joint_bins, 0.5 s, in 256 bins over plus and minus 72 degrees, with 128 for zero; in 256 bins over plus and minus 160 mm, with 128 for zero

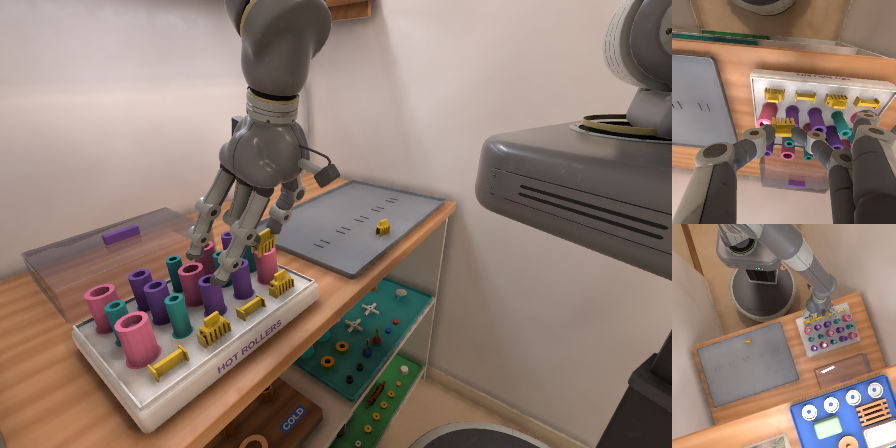R joints -33 26 31 129 -70 34 -10, 342 378 177, 29 8 -95, -42 91 -6, 19, tips 0 -23 175, 30 102 174, 0 19 178, -30 96 176. Torso joints 861. Base. Camera -97 494 392, 79 -44 -43, -49 -87 -2

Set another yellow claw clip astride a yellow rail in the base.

109 142 120 124 104 132 161 7 128 128 128 128 128 128 128 128 128 128 128 128 128 128 128 128
